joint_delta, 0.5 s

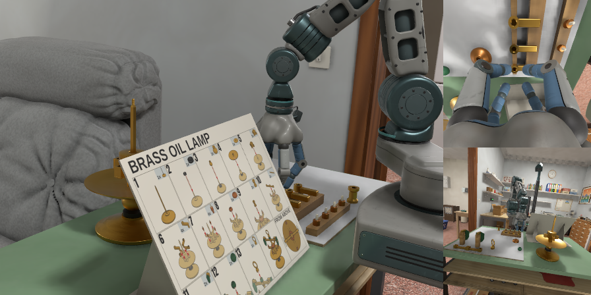R joints 49 -78 5 135 0 39 -107, 405 3 99, 0 0 -100, -72 70 -1, 38, tips 0 -29 158, 28 0 157, 0 28 158, -36 0 162. Torso joints 589. Base. Camera -136 1074 498, 52 -81 -26, -84 -55 4

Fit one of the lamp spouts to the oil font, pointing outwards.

R550444561474500466506501t500500500i500500500m500500500r507500496
